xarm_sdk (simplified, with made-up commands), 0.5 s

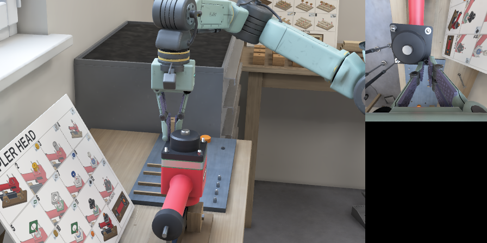R 728 107 199, 0 1 -100, 98 -20 0, 9. Base. Camera 843 1219 628, -11 -93 -34, -99 11 3
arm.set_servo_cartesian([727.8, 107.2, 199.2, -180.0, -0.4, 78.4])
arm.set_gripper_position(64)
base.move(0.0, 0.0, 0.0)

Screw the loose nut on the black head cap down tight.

arm.set_servo_cartesian([727.4, 107.3, 199.2, -179.7, -0.1, 72.0])
arm.set_gripper_position(1)
base.move(0.1, 0.0, 0.0)
